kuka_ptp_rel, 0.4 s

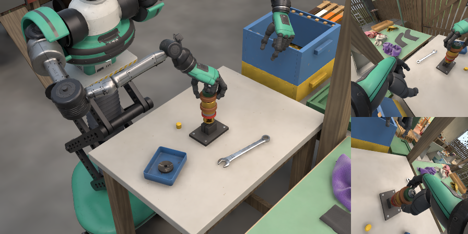R joints 85 23 -73 101 -119 69 -148, 500 84 991, 2 4 -100, 71 70 4, 50, tips 16 13 124, 24 78 126, 6 78 126, -10 43 56, -22 42 51. L joints 117 75 -107 82 129 -65 -17, 530 356 1035, -18 -39 -90, -91 42 0, 38, tips 15 -10 124, 15 -83 125, 7 -44 74, -10 -40 66, -21 -39 60. Torso joints 242. Base. Camera 1348 -825 1941, -57 51 -64, 70 71 -6

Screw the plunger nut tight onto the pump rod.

R: PTP_REL {A1 -1.36, A2 0.16, A3 -1.17, A4 -0.05, A5 -1.56, A6 -1.53, A7 0.26}
R: GRIP(35.1)
R: SET_thumb({thumb_x -1.6, thumb_y -0.1, thumb_z 1.0})
R: SET_middle({middle_x 1.1, middle_y -0.3, middle_z 0.1})
L: GRIP(38.1)
